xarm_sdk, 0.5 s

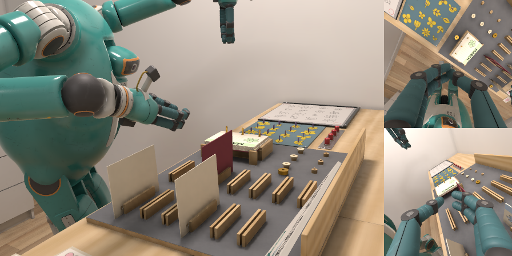R 305 -349 195, 66 68 -32, 57 -73 -39, 14, tips 0 -16 145, 12 15 147, -12 15 147. L 468 -18 335, 0 0 -100, -1 -100 0, 0, tips 0 5 145, 12 -3 146, -12 -3 146. Base. Camera 312 -1148 375, 3 96 -26, 100 -4 -5
right.set_servo_cartesian([305.0, -349.2, 195.4, -129.1, -59.8, -8.7])
right.set_gripper_position(96)
right.move_thumb(0.0, -16.2, 145.4)
right.move_index(11.5, 15.1, 147.0)
right.move_middle(-11.5, 15.2, 146.9)
left.set_servo_cartesian([467.9, -17.7, 335.2, -179.9, -0.2, -0.8])
left.set_gripper_position(0)
left.move_thumb(0.0, 5.3, 145.0)
left.move_index(11.5, -3.3, 146.0)
left.move_middle(-11.5, -3.3, 146.0)
base.move(0.0, 0.0, 0.0)

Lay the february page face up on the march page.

right.set_servo_cartesian([206.5, -432.9, 186.9, -174.9, -56.3, 47.7])
right.move_thumb(0.0, -15.8, 145.4)
right.move_index(11.5, 15.3, 147.0)
right.move_middle(-11.5, 15.4, 146.9)
left.set_servo_cartesian([468.1, -17.7, 335.9, -179.8, -0.3, -0.9])
left.move_thumb(0.0, 4.3, 144.4)
left.move_index(11.5, -2.3, 145.9)
left.move_middle(-11.5, -2.3, 145.9)
